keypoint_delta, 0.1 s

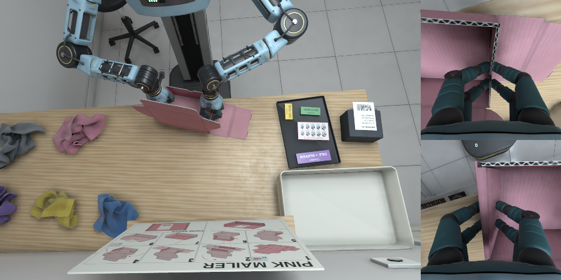R -284 951 432, 0 100 -1, 97 0 -24, 15, tips 18 -18 129, 19 14 129, -19 14 129, -19 -17 129. L -74 942 375, -4 98 -21, 98 0 -19, 0, tips 18 5 129, 19 -7 126, -19 -7 131, -19 5 129. Base. Camera 1793, -8 96 27, 100 9 0

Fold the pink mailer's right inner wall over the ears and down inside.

R499509499514501498485501505t500511496i500478489m500477489r500521491 L501508500501500502501500502t501473481i501532476m501542461r501461466 B500500500
